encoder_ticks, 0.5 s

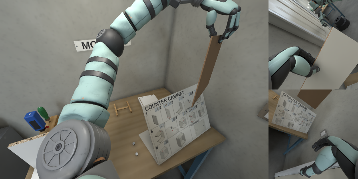R joints 65 97 -19 133 139 -89 50, 325 -221 384, 0 0 -100, 77 64 0, 62, tips 13 2 104, 18 77 105, 4 76 105. L joints 114 70 -67 72 -78 102 102, 483 197 538, 24 -9 -97, -11 99 -12, 0, tips 13 -34 103, 18 -45 104, 4 -45 104. Torso joints 322. Base. Head 53 31. Camera 75 71 593, 49 68 -54, 80 -60 -4
2790,3150,1826,3556,3632,1036,2612,62,13,2,104,18,77,105,4,76,105,3351,2848,1285,2862,1164,3205,3203,0,13,-34,103,18,-45,104,4,-45,104,322,0,0,2048,2651,2402

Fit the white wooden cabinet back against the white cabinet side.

2789,3151,1828,3557,3632,1037,2611,62,12,2,104,18,77,105,4,77,105,3372,2786,1232,2772,1150,3297,3304,0,14,-47,98,17,-39,102,4,-41,102,322,0,0,2048,2651,2402
